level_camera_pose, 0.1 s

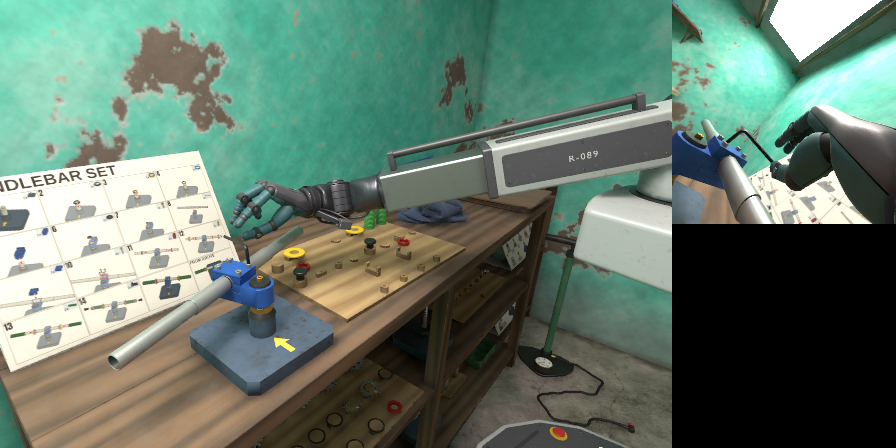R -159 258 652, -69 50 -52, -36 -87 -35, 20, tips 15 30 122, 24 65 123, 6 65 123, -8 31 78, -18 33 69. Base. Camera 433, 1 36 93, 100 -2 0
R460564413431550448464413465020t500500500i500500500m500500500r500500500l500500500 B500500500

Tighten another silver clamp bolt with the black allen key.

R461564414431550448464413465020l501500501
